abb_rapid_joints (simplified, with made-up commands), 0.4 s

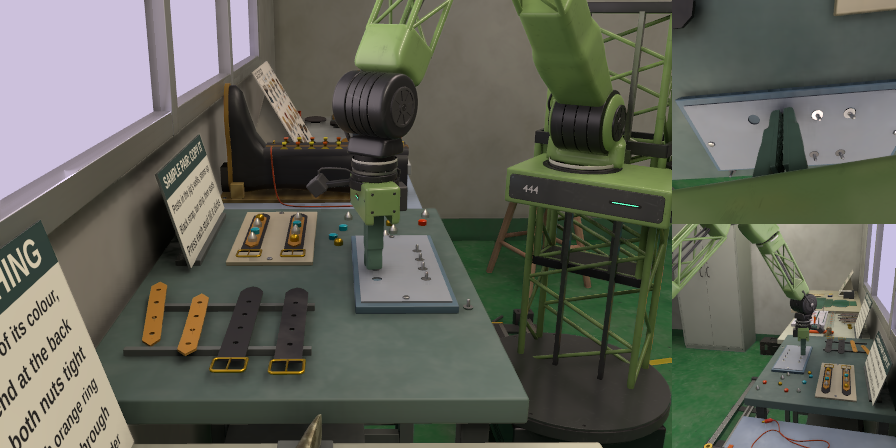R joints 1 43 104 0 34 41, 855 -18 812, 0 0 -100, -66 -75 0, 3. Torso joints 553. Base. Camera 1618 527 1181, -74 -60 -30, -63 78 0
MoveAbsJ [1.2,42.6,103.6,-0.3,33.9,40.5], v10, fine, tool0;
g_MoveTo 3.0;
Set_torso [553.4];
Set_base [0.0,0.0,0.0];

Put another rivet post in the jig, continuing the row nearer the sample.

g_MoveTo 14.0;
Set_base [0.2,0.1,0.0];
